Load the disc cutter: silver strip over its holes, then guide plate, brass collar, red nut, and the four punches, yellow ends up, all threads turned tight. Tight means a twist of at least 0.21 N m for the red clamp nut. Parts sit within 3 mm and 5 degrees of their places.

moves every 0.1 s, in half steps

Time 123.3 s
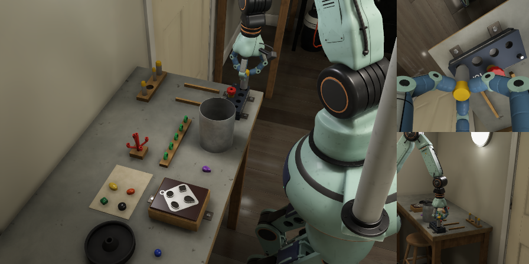C544 R538673496499600500402499480019t500481632i514508632m485508632e556539449

hold
hold
hold
R500500500501500497500
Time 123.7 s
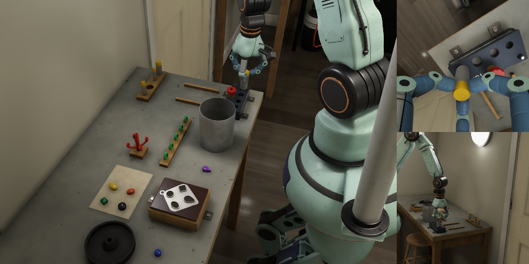C544 R538673496500600500402500480019t500481632i514508632m485508632e556539449

R498504501503500496500
R496508502503500496500
R498508501
R500510500
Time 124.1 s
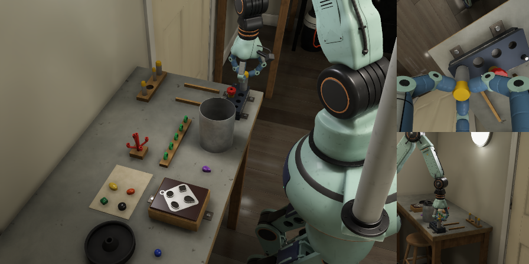C544 R538675496502600501402502480019t500481632i514508632m485508632e555540450

R502510499
R500510500
R500510500
R500510500
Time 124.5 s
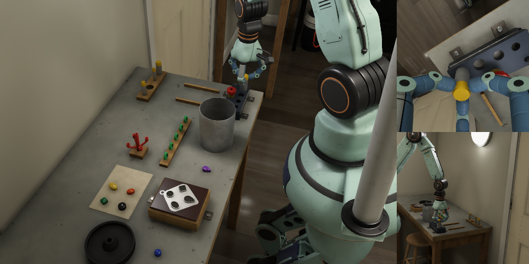C544 R538678496502600501402502480019t500481632i514508632m485508632e554542452

R500506500
hold
hold
Rt500508495m510491491
hold
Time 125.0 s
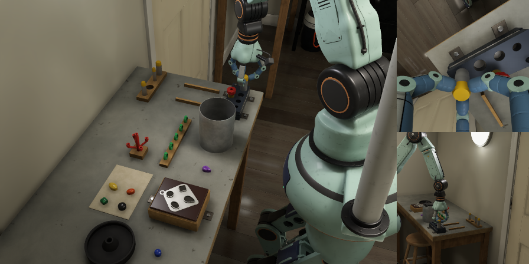C544 R538678496502600501402502480019t500481632i514508632m485508632e553542453

R500502500
hold
R500498500
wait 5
R500500500t500507496i493494495m509494494
Rt500503499i497498498m504497498
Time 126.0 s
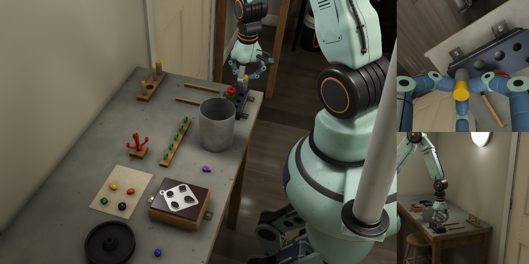C544 R538678496502600501402502480019t500481632i514507632m485507632e553542453

Rt500499500i501500500m499500500
Rt500497500i502502500m497501500
Rt500495500i504502500m496502500
hold
Rt500499500i504502500m497502500
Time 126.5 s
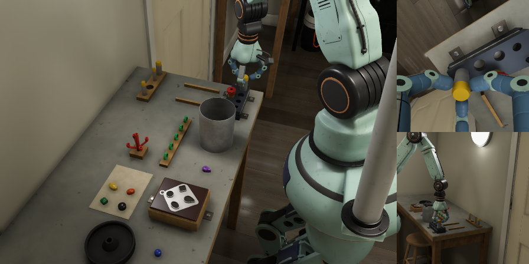C544 R538678496502600501402502480027t500476632i517509632m481509632e553542453

Ri503502500
R500498500m499502500
R500482500
R496466502
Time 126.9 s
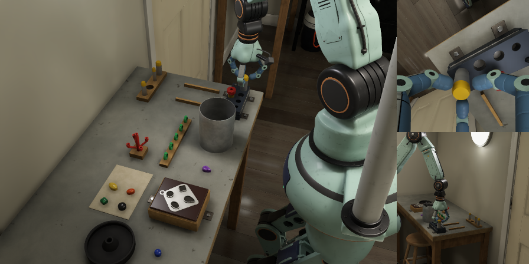C544 R538677496502600501402502480030t500477632i520511632m480511632e554541452

R470466512504494503500
R440478524507488505500
R415490533516482512500
R406498536523478517500
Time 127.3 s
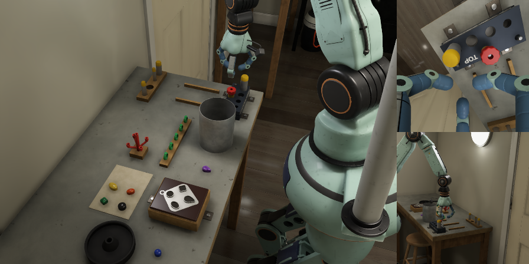C544 R527672501497600507404499472031t500477632i520511632m480511632e552540449

R400500539524474519500
R402500538522472515500
R399502540520472512500
R399502540514470508500
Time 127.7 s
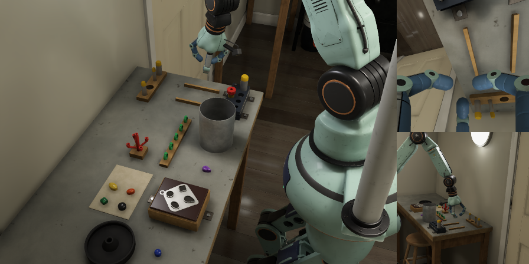C544 R504672509484596521412496453031t500477632i520511632m480511632e546544450

R397502541507470501500
R395502542499472494500
R395504542487474484500
R400506542477476474500
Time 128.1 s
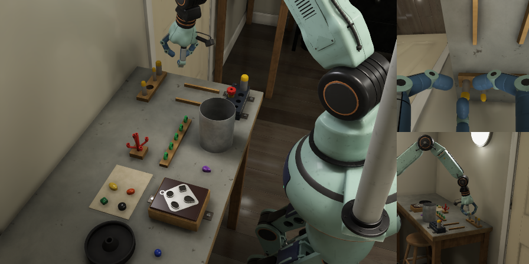C544 R482672518485598516424499436031t500477632i520511632m480511632e535555457

R415518536475480475500
R428532531479484479500
R456540520489490488500
R482542508
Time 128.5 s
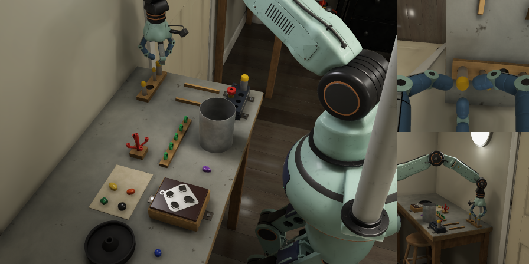C544 R468678524501600500432501427031t500477632i520511632m480511632e522579468

R496532500
R500518500
R498510501
hold
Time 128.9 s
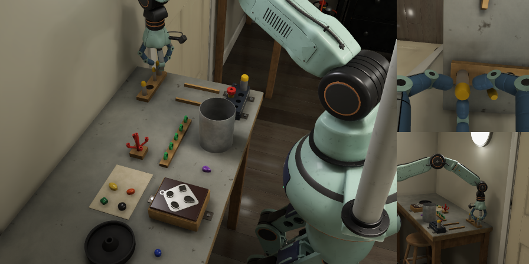C544 R467683524501600500432500427031t500477632i520511632m480511632e521582469

R500500500
hold
hold
hold
R500498500t500505500i496498500m504498500
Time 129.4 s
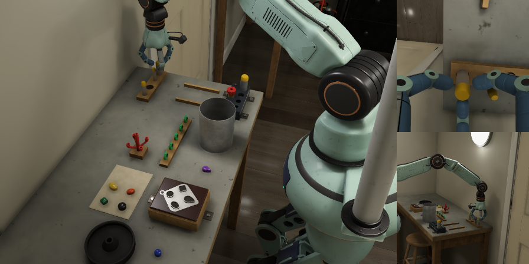C544 R467683524500600500432500427030t500477632i520511632m480511632e521582469

R500496500
Rt500505500m504498500
Rt500504500i496498500m504498500
Ri496498500m504498500
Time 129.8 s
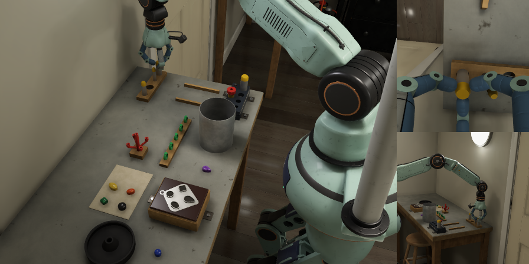C544 R467683524500600500432500427020t500483632i516509632m484509632e521582468

Rt500503500m504498500
Rt500498500i496498500m500499500
Rt500502498i496498497m504498497
R500498500t500506496i492496494m508495494
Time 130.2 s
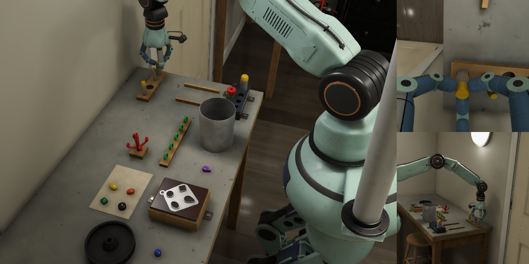C544 R467683524500600500432500427017t500483632i514507632m485508632e521582468

R500482500t500508495i491495493m511494492
R502458499501502502500t500506497i493496496m508496495
R516436491507506508500
R532426483513510516500i493496495m508495495
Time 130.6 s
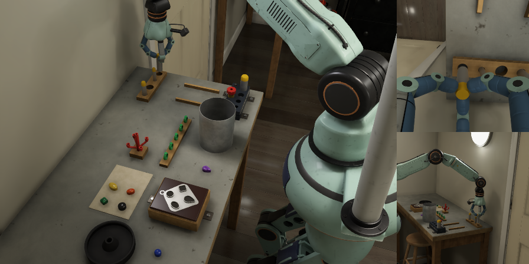C544 R469673523496600504430500429015t500484632i513507632m487508632e524574466

R557438471522514524500t500507496i491495494m509494494
R576462460528516530500t500508495i490494492m511493492
R592478452524520528500
R598490446516524521500
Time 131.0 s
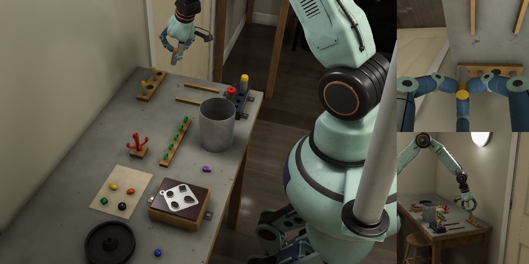C544 R485665515477595523421496439015t500484632i513507631m487508632e539550453

R601498447504526511500
R599500448494526501500
R597502449485526494500
R596500450482526492500
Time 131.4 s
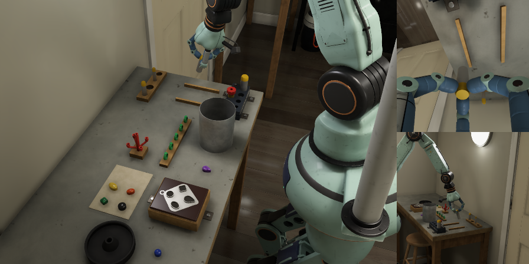C544 R507665503480595523411492456015t500484632i513507631m487508632e550539444

R596500450477526487500
R597500451471524480500
R593504453470520478500
R591508454473518480500
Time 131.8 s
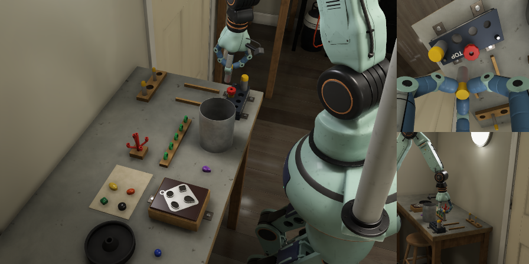C544 R528666492495600506404497473015t500484632i513507631m487508632e556536441

R571520463481514486500
R540534478489510492500
R518534490
R504522500
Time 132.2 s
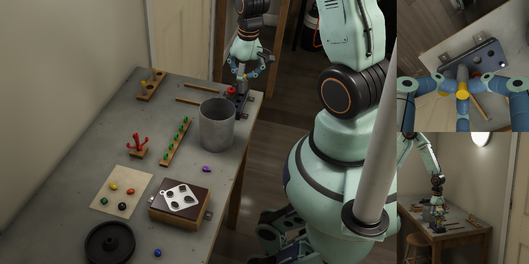C544 R536672488500600500402499479015t500484632i513507631m487508632e556537444

R502510499
R500502500
hold
R500500500
hold
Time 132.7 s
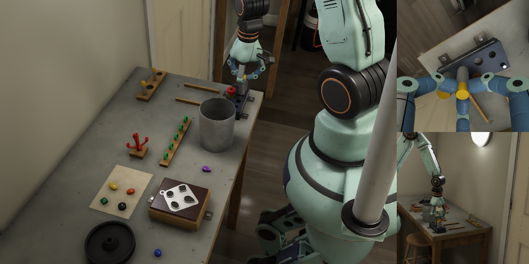C544 R536673488500600500402500479015t500484632i513507631m487508632e556537445

R500502500
R498506501
R498510501
R498510501
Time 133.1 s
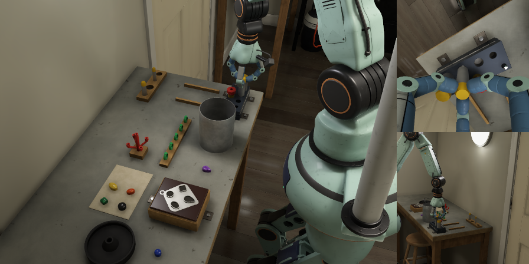C544 R536675488500600500402500479015t500484632i513507631m487508632e555538446

R500510500
R501510502
R500510500
R500510500
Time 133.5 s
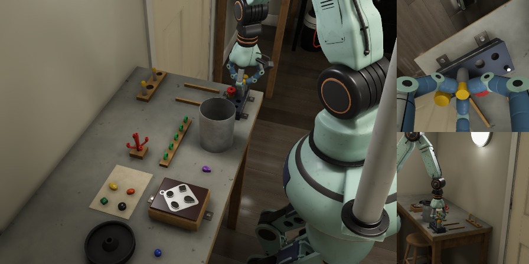C544 R536677488500600500402500479015t500484632i513507631m487508632e554539448

R500512500
R500508500
hold
R500500500
hold
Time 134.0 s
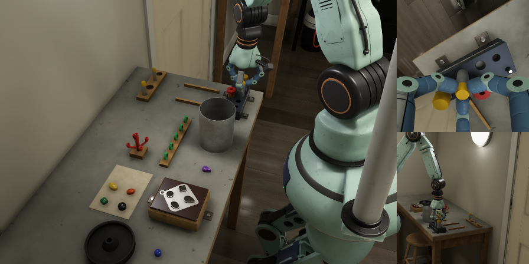C544 R536678488500600500402500479015t500484632i513507631m487508632e553540449

hold
Ri490494493m510492492
hold
hold
Rt500505497i494497496m506495495
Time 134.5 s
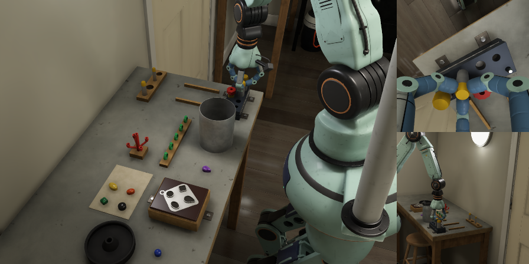C544 R536678488500600500402500479015t500484632i513507631m486507632e553540449

Rt500501499i499499499m501499499
Rt500498500i501501500m499501500
Rt500496500i503502500m497502500
Rt500496500i503502500m497502500
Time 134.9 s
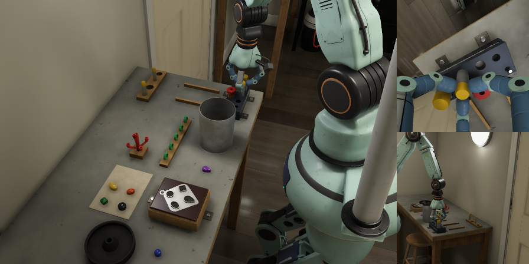C544 R536678488500600500402500479020t500481632i515508631m485509632e553540449

hold
Ri502501500
Rm499501500
R500492500t500499501i501501501
R500474500i501501501m499501501
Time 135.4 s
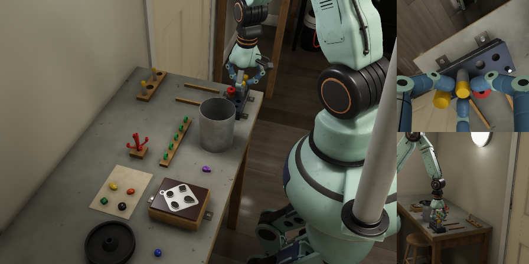C544 R536677488500600500402500479025t500479632i518510632m482510632e553540449

R487464501503498501500i501501501
R454472503504494503500
R419482506510488506500
R401494507516484512500
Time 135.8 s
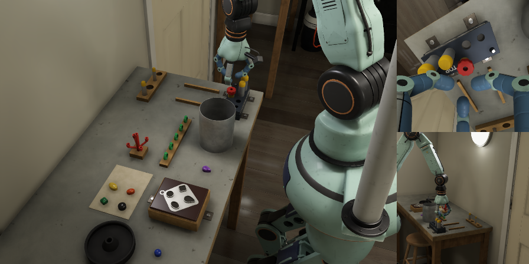C544 R523671489496600505404498472026t500479633i518510632m482511633e553538444

R393500509521480518500
R393502509521478518500
R388500509518476515500
R390500508513474511500
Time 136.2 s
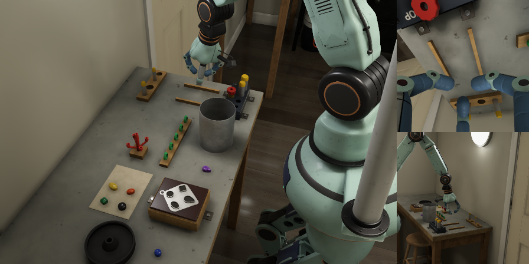C544 R499671491484597517410493456027t500479633i518510632m482511633e546540442

R388502509508474507500
R387502510503474501500
R385502511493476492500
R386506513484478479500
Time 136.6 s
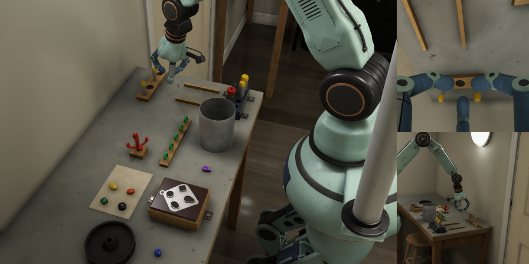C544 R475672493484598512420495440027t500479633i518510632m482511633e535548445

R392514511480480472500
R407526510482484476500
R431536508487488484500
R468542504494494494500
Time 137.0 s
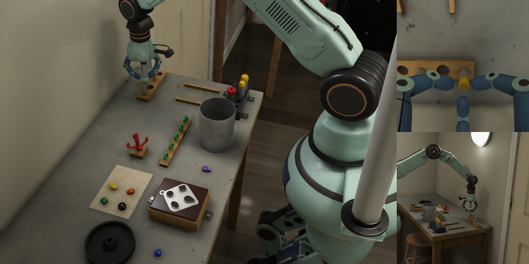C544 R458678495501600500426500432027t500479633i518510632m482511633e519568452

R491540500
R500526500
R500514500
R500506500500500500500
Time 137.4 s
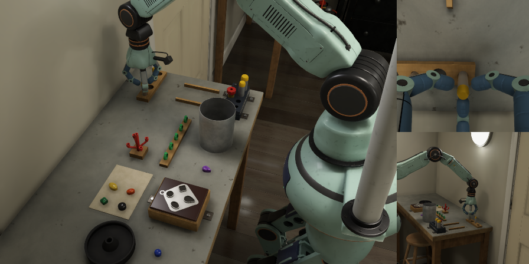C544 R457683495500600500427500432027t500479633i518510632m482511633e516572454

hold
hold
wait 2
R498498501t500506500i496498500m504497500
R496498502
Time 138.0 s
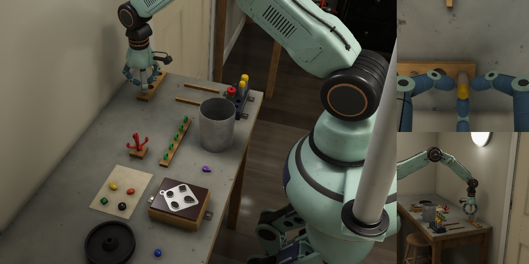C544 R457683495500600500427500432023t500481633i517510633m483510633e516572454

R497498499i496498500m505497500
Rt500504500i496498500m505497500
Rt500504500i496498500m505497500
Rt500504500i496497500m505497500
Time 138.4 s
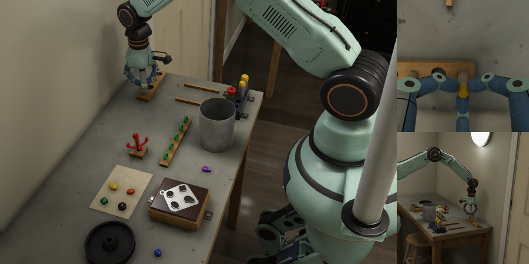C544 R457683495500600500427500432013t500486633i513508633m488507634e516572454

Rt500501499i498499499m503499498
Rt500504496i493496495m507496494
R500498500t500508494i489494491m511493490
R500480500t500506495i491495493m509495493
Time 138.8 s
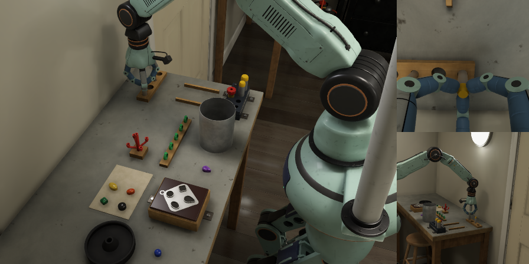C544 R457682495501600500427500432011t500487632i512507632m489506632e516572454

R503458501501502502500t500505496i492496494
R511434499505506509500
R527420494511508517500m509495494
R561436487518512529500t500507496i491495493m510494492
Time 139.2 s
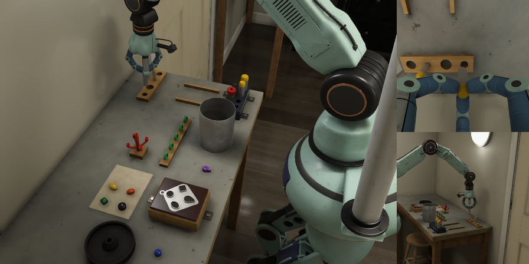C544 R461668494491599506424497435011t500486632i512507632m489506632e523561449

R596464479522518536500i489494492m511493491
R613486477518520529500t500508495m512493491
R615496476511522517500
R613500477500522504500
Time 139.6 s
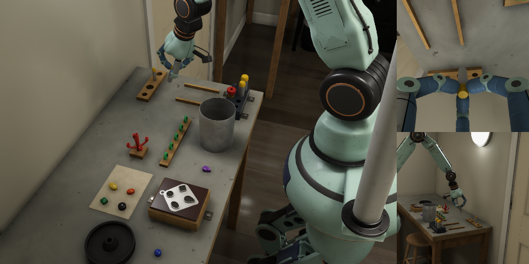C544 R484665489474595520416488447011t500487632i512507632m489506632e541542440

R612502479494524497500
R609502479491524491500
R611500478486522487500
R609500479480522481500
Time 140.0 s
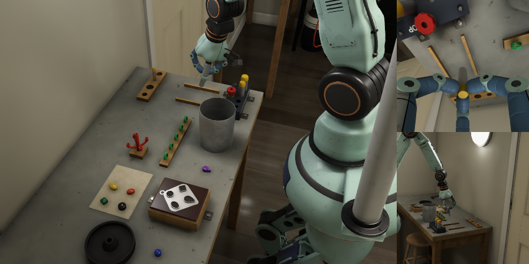C544 R508665485483597516408490463011t500487632i512507632m489506632e552535435

R608500481476522477500
R605502483476518477500
R600508482478516480500
R567524488486510487500
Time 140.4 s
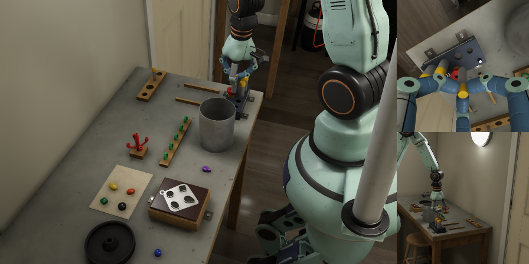C544 R531667481498600502403498477011t500487632i512507632m489506632e558533435

R534538495493506492500
R511534499
R502520499
R502508499
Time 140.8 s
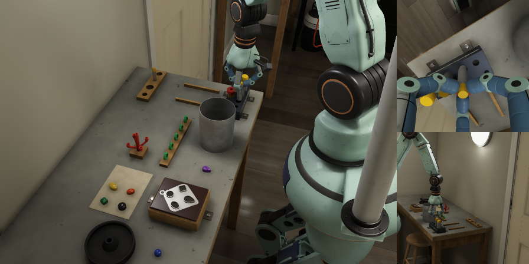C544 R533673480500600500402500479011t500487632i512507632m489506632e555536440

hold
hold
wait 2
R498504501
R496508500
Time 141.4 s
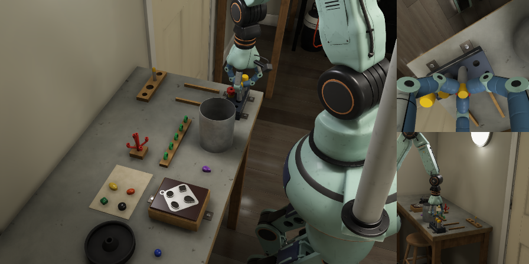C544 R533674480500600500402500478011t500487632i512507632m489506632e555536441

R496510500
R498510501
R498512501
R498510501
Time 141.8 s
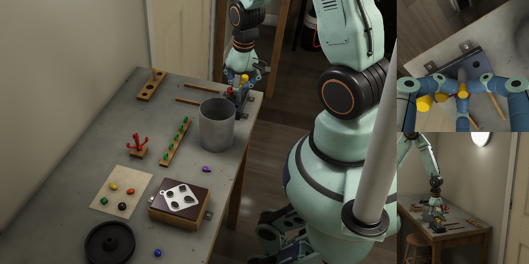C544 R532676480500600500402500478011t500487632i512507632m489506632e553538443

R500510500
R500510500
R500510500
R500510500
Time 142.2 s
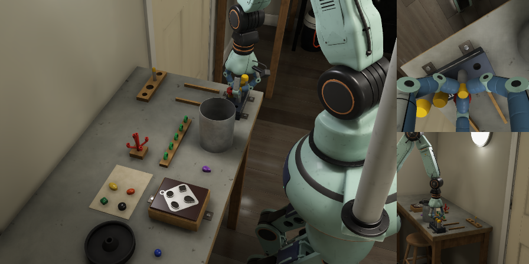C544 R532678480500600500402500478011t500487632i512507632m489506632e552539445

hold
R500500500
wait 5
Rt500506497i491495494m509494494
Rt500502499i496498498m504498498
Rt500499500i501500500m499500500
Rt500497500i503502500m498502500
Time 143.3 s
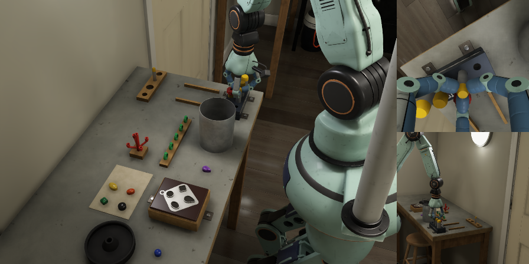C544 R533678480500600500402500478012t500486632i512507632m488506632e552539445

Rt500496500i504502500m496502500
hold
Ri501501500
Rt500499500i501501500m498501500
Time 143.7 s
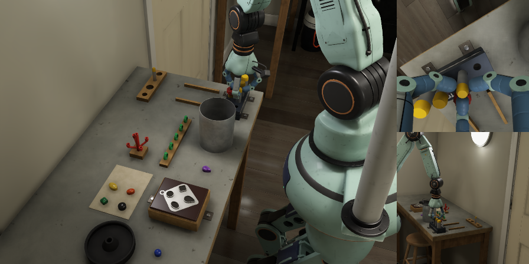C544 R532679480500600500402500478020t500482632i516509632m485508632e552539445

R500498500m499501500
R500482500i501501501m499501500
R496466502t500499501
R471466514502498504500
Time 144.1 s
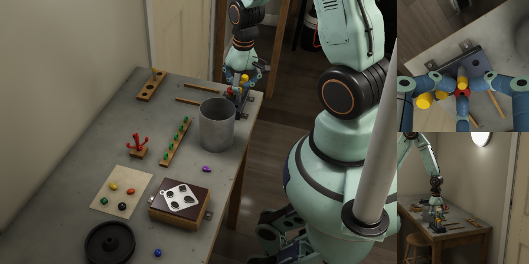C544 R531674481500600500402500478022t500481632i517509633m484509633e553537442

R440476528506494506500
R419490540513490511500
R409498546520488516500
R407500547521486518500
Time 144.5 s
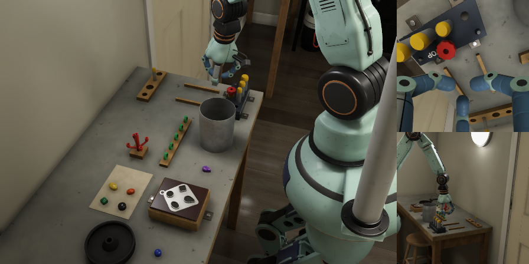C544 R513671490491599511405494470022t500481633i517510633m483509633e550538442

R405500548521484518500
R403500549518484515500
R402500550513484511500
R402502550506484503500
